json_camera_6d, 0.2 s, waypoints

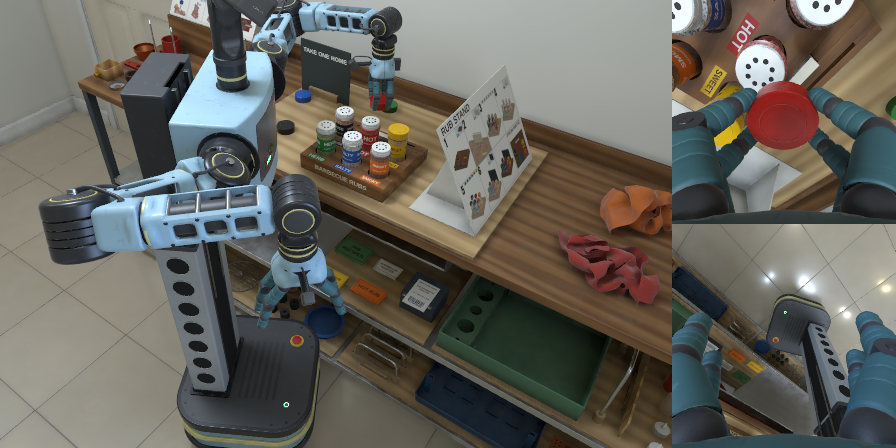R -60 137 907, -2 74 67, -97 14 -18, 112, tips 19 -66 131, 19 66 131, -19 66 131, -19 -66 131. L 123 -348 1533, -1 73 68, -10 -68 73, 38, tips 20 26 130, 19 -28 131, -19 -28 131, -19 27 130. Base. Camera 966, 2 -74 -67
{"right": {"position": [-0.060, 0.137, 0.907], "rotation": [0.231, 0.659, -0.716, -0.973, 0.141, -0.185], "gripper": 0.112, "thumb": [0.019, -0.066, 0.131], "index": [0.019, 0.066, 0.131], "middle": [-0.019, 0.066, 0.131], "ring": [-0.019, -0.066, 0.131]}, "left": {"position": [0.123, -0.348, 1.533], "rotation": [-0.995, 0.058, -0.077, -0.096, -0.678, 0.729], "gripper": 0.038, "thumb": [0.020, 0.026, 0.130], "index": [0.019, -0.028, 0.131], "middle": [-0.019, -0.028, 0.131], "ring": [-0.019, 0.027, 0.130]}, "base": [0.000, 0.000, 0.000]}

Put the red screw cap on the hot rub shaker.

{"right": {"position": [-0.060, 0.137, 0.907], "rotation": [0.231, 0.660, -0.715, -0.973, 0.141, -0.184], "gripper": 0.112, "thumb": [0.019, -0.066, 0.131], "index": [0.019, 0.066, 0.131], "middle": [-0.019, 0.066, 0.131], "ring": [-0.019, -0.066, 0.131]}, "left": {"position": [0.102, -0.313, 1.526], "rotation": [-0.974, 0.135, -0.182, -0.226, -0.656, 0.720], "gripper": 0.023, "thumb": [0.018, -0.002, 0.118], "index": [0.019, 0.016, 0.108], "middle": [-0.019, 0.017, 0.106], "ring": [-0.019, -0.015, 0.108]}, "base": [0.000, 0.000, 0.000]}
